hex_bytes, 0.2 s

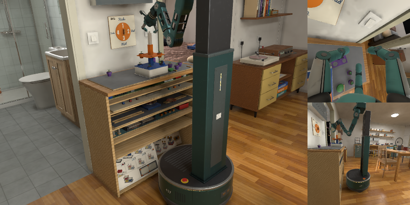R -30 170 1978, -1 60 80, 96 -22 18, 55, tips 0 -36 152, 31 18 153, -31 18 153. Base. Camera 1307, -2 37 93, 100 4 0

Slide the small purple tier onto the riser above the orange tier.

6FF7E299D9FB82F6B49ED800800800800800800800800800800800800
